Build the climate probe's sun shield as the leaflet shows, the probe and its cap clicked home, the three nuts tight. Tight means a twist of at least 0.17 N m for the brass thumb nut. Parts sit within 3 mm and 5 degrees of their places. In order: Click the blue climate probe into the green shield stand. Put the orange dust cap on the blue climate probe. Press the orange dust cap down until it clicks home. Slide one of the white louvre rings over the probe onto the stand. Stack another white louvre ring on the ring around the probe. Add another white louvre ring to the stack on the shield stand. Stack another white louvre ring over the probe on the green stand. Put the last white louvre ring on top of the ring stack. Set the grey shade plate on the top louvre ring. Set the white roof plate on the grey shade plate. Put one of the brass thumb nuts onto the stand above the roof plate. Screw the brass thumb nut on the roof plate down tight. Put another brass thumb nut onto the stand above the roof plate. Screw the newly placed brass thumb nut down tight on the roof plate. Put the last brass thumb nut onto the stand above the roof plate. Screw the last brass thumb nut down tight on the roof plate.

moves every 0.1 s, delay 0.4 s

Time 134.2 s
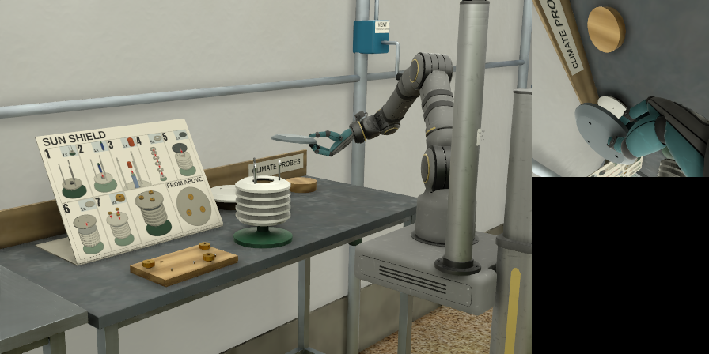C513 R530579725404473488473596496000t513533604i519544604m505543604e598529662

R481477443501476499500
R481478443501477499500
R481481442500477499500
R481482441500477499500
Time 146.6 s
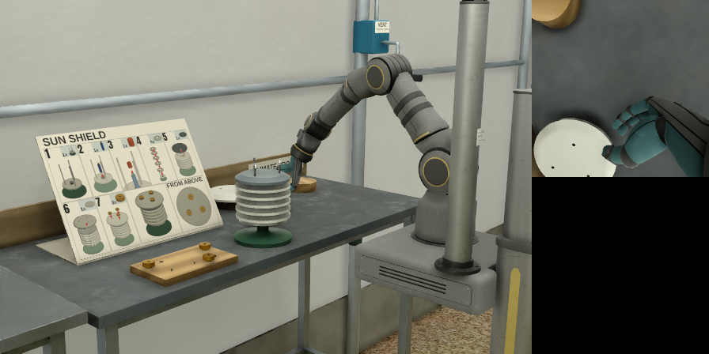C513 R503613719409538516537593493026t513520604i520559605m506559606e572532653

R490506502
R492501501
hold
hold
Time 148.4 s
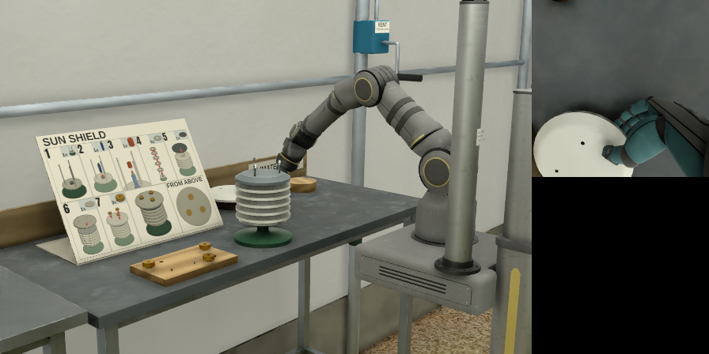C513 R492620720409538516537593493026t513520604i520559605m506559606e565539657

hold
Rt500504500i500495500m500494500
Rt500503500i500495500m500494500
Rt500503500i500495500m500494500
Rt500504500i500495500m500494499
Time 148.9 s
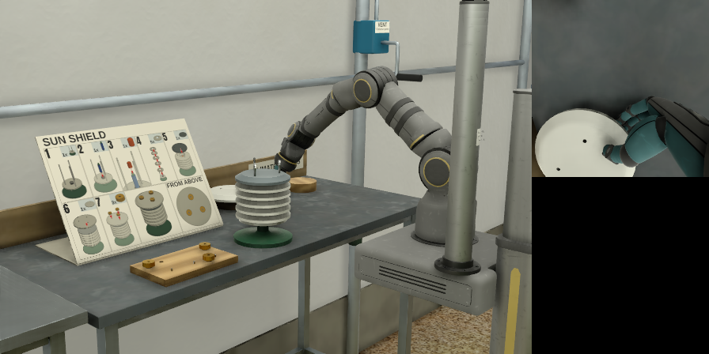C513 R492620720409538516537593493018t513524604i520555605m506554606e565539657

Rt500499500i500500499m500494500
Rt500501499i500498499m500499499
Rt500508498i499496499m500498499
Rt501515495i499493498m499496497
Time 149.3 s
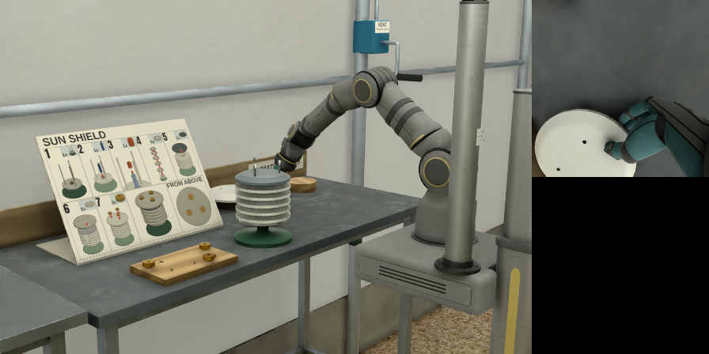C513 R492620720409538516537593493010t513526605i520551606m506547606e565539657

Rt502517495i499492498m499494497
R500500501500500501500i499492497
R501501500501500504500
R503501500501500507500
R504501499502500512500
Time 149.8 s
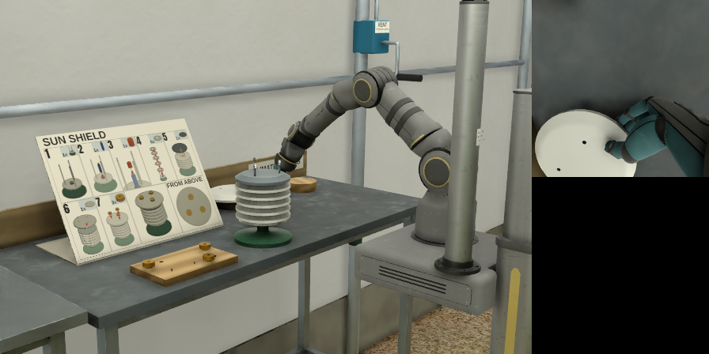C513 R492619720409538516537593493006t513528604i520549605m505545605e565539657

R506501500503500516500
R505500500503500520500
R505499500504500521500
R504498499504499521500t501514495i498493498m500496498
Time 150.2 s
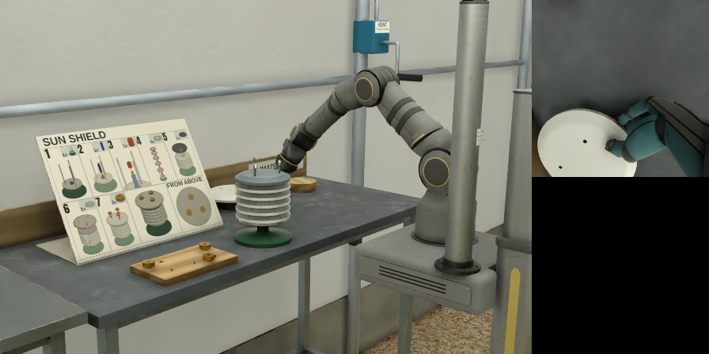C513 R492619720406529516529596495004t513529604i520548604m505544604e568538659

R503497499504499521500
R503492500504500522500m500495498
R503486500504500521500
R504477501504497518500
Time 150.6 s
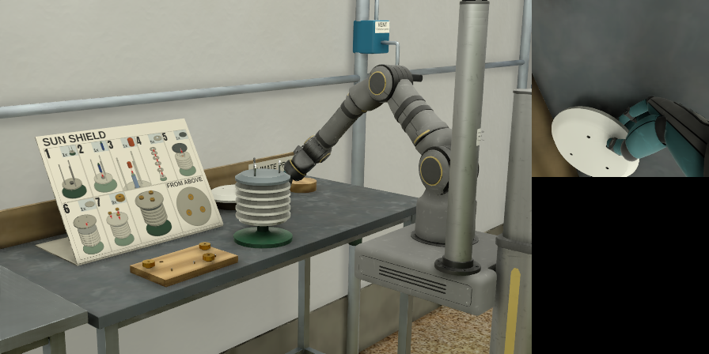C513 R494619720402507517507600498000t513531604i520546604m505543604e579539667

R505471501503493514500
R507464502501487509500
R508459501500482504500
R510456501500478501500
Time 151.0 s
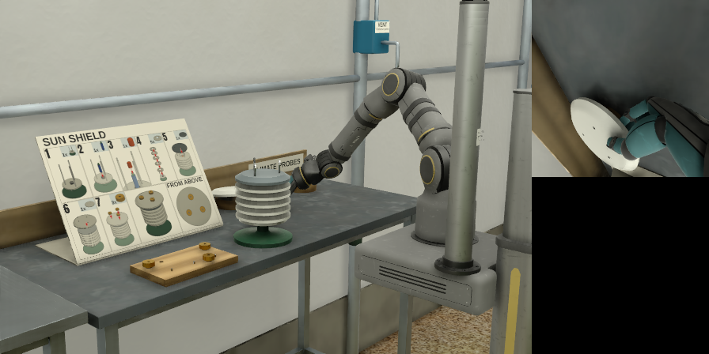C513 R495615720403481517481598503000t514532604i519544604m506543604e586542672

R511455501500477500500t500513495i500497499m499494497
R513454501500477500500
R514453500500478500500
R517452498500478501500
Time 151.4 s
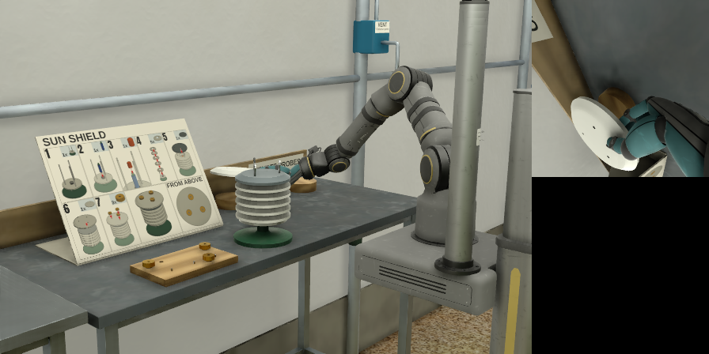C513 R498599720405470496470596499000t514532604i519544604m506543604e589539671

R519451497500478501500
R522451496500477501500
R525451495500477501500
R529451492499477501500
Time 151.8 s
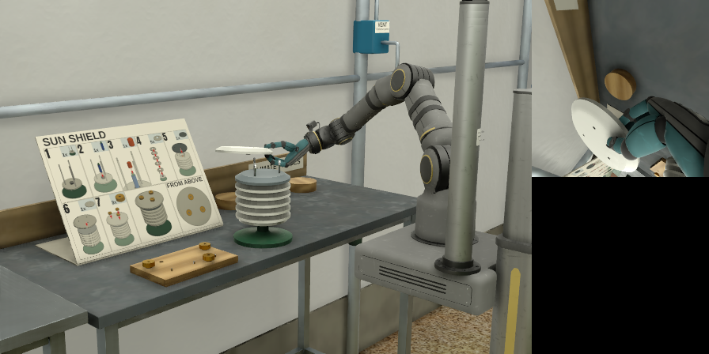C513 R503582719409471470472596491000t514532604i519544604m505543604e589538670

R532451488499478501500
R535454483499478501500
R537458477500478501500
R534466471499479502500t499513495e514496499
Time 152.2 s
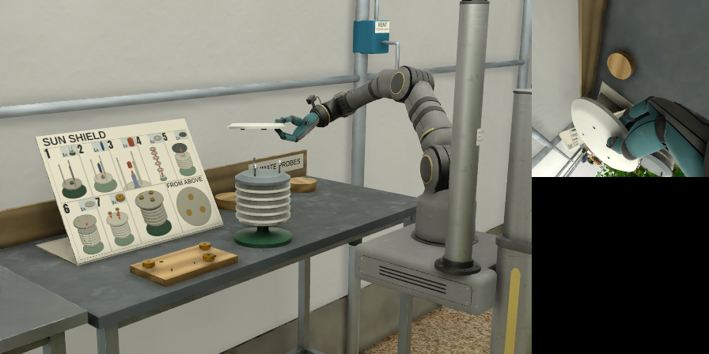C513 R512564716421471446476596483000t514532604i519544604m505543604e589542673

R529474465499481502500e526491497
R520483459499483502500e528486492
R510490454500483501500e520483487
R496499449500483501500e507482485
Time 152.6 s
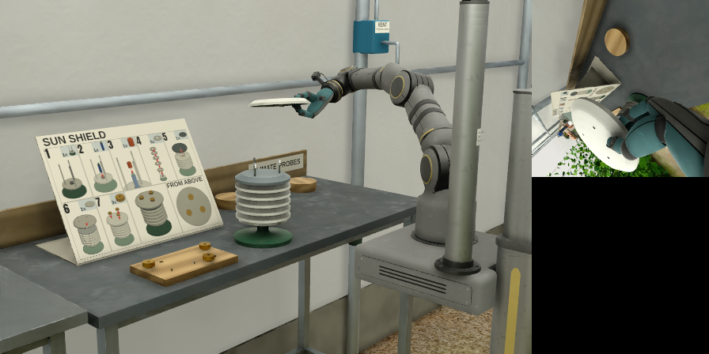C513 R524550709436471429481596478000t514532604i519544604m505543604e591542674

R483505447500483501500e497485486
R471510448500483500500
R463513451500483500500
R458517455500483500500
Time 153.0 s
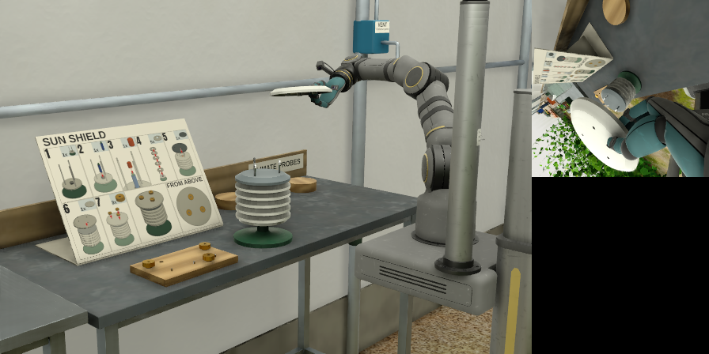C513 R532545694453470417486595473000t513532604i519544604m505543604e599536670

R457522459499484500500
R461527467499486500500
R468530475500488500500
R478528485500491501500t498513495i500498500
